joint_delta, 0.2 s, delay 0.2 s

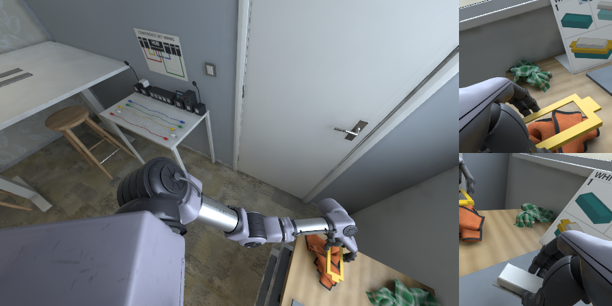R joints -3 6 105 25 -61 4, 478 -228 88, 4 36 -93, 100 2 5, 26, tips 15 26 124, 22 67 125, 5 67 125, -12 42 56, -28 40 51. L joints 33 -8 62 27 -71 -25, 615 75 109, -19 -30 -94, -85 53 0, 52, tips 15 -13 124, 24 -80 125, 5 -80 125, -12 -43 56, -28 -40 50. Torso joints 524. Base. Camera 170 74 870, 8 60 -79, 99 -13 0

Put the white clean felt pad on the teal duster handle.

R331445605228602806499t500501500i500499500m500500499r500499502l500499503 L500500500499501500485t506453484i498525494m500524493r500500500l500500500 B500500500
